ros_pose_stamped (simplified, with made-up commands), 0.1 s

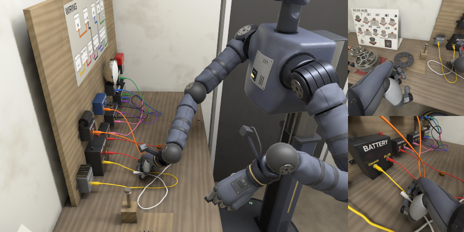R 592 32 -2, 52 8 -85, 7 -100 -5, 3, tips 18 37 106, 18 65 106, 7 43 74, -10 40 66, -21 39 60. L 381 359 191, 4 -53 -84, -92 -34 17, 10, tips 18 -29 107, 17 -65 108, 7 -43 74, -10 -40 66, -21 -39 59. Base. Camera 621 894 781, -17 -84 -51, -98 19 1
right_pose: {position: {x: 0.5916, y: 0.0321, z: -0.0020}, orientation: {x: -0.962, y: -0.026, z: -0.269, w: 0.033}}
right_gripper: {position: 0.0025}
right_thumb: {thumb_x: 0.0179, thumb_y: 0.0368, thumb_z: 0.1064}
right_index: {index_x: 0.0180, index_y: 0.0653, index_z: 0.1062}
right_middle: {middle_x: 0.0065, middle_y: 0.0434, middle_z: 0.0737}
right_ring: {ring_x: -0.0100, ring_y: 0.0405, ring_z: 0.0663}
right_little: {little_x: -0.0208, little_y: 0.0391, little_z: 0.0596}
left_pose: {position: {x: 0.3814, y: 0.3592, z: 0.1911}, orientation: {x: 0.801, y: -0.530, z: 0.170, w: 0.220}}
left_gripper: {position: 0.0104}
left_thumb: {thumb_x: 0.0176, thumb_y: -0.0287, thumb_z: 0.1065}
left_index: {index_x: 0.0174, index_y: -0.0651, index_z: 0.1078}
left_middle: {middle_x: 0.0065, middle_y: -0.0432, middle_z: 0.0737}
left_ring: {ring_x: -0.0097, ring_y: -0.0404, ring_z: 0.0663}
left_little: {little_x: -0.0214, little_y: -0.0390, little_z: 0.0595}
base: {forward: 0.0000, left: 0.0000, turn_left: 0.000}

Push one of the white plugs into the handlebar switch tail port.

right_pose: {position: {x: 0.5910, y: 0.0330, z: -0.0053}, orientation: {x: -0.963, y: -0.025, z: -0.267, w: 0.035}}
right_gripper: {position: 0.0000}
right_thumb: {thumb_x: 0.0179, thumb_y: 0.0398, thumb_z: 0.1034}
right_index: {index_x: 0.0180, index_y: 0.0603, index_z: 0.1052}
right_middle: {middle_x: 0.0065, middle_y: 0.0434, middle_z: 0.0717}
right_ring: {ring_x: -0.0100, ring_y: 0.0405, ring_z: 0.0633}
right_little: {little_x: -0.0208, little_y: 0.0391, little_z: 0.0576}
left_pose: {position: {x: 0.3820, y: 0.3594, z: 0.1908}, orientation: {x: 0.801, y: -0.530, z: 0.170, w: 0.221}}
left_gripper: {position: 0.0102}
left_thumb: {thumb_x: 0.0176, thumb_y: -0.0284, thumb_z: 0.1064}
left_index: {index_x: 0.0171, index_y: -0.0648, index_z: 0.1078}
left_middle: {middle_x: 0.0065, middle_y: -0.0435, middle_z: 0.0737}
left_ring: {ring_x: -0.0098, ring_y: -0.0406, ring_z: 0.0665}
left_little: {little_x: -0.0212, little_y: -0.0390, little_z: 0.0597}
